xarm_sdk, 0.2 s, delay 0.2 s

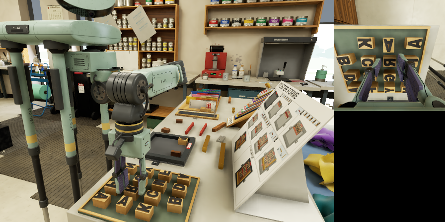R 571 -426 36, 0 0 -100, -100 0 0, 42. Base. Camera 787 -818 365, -29 91 -29, 95 31 2
arm.set_servo_cartesian([571.5, -426.4, 36.3, -179.9, 0.0, -90.2])
arm.set_gripper_position(294)
base.move(0.0, 0.0, 0.0)

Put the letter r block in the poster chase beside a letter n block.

arm.set_servo_cartesian([571.6, -426.4, 36.2, -179.9, 0.0, -90.2])
arm.set_gripper_position(195)
